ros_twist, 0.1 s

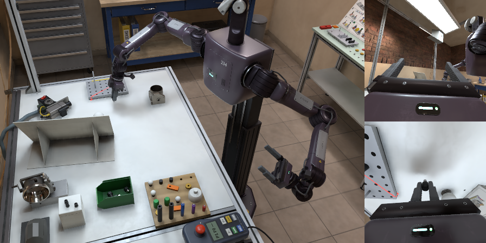R 443 -527 77, 26 -2 -97, 11 99 1, 17. L 250 443 319, 45 -69 57, -84 -55 0, 110. Base. Camera 1061 990 1282, -45 -61 -65, -82 57 3

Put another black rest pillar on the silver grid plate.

right_twist: {linear: {x: 0.002, y: -0.288, z: 0.001}, angular: {x: 0.00, y: 0.03, z: -0.61}}
right_gripper: {position: 0.010}
left_twist: {linear: {x: 0.000, y: 0.000, z: 0.000}, angular: {x: 0.00, y: 0.00, z: 0.00}}
left_gripper: {position: 0.110}
cmd_vel: {linear: {x: 0.000, y: 0.000}, angular: {z: 0.00}}
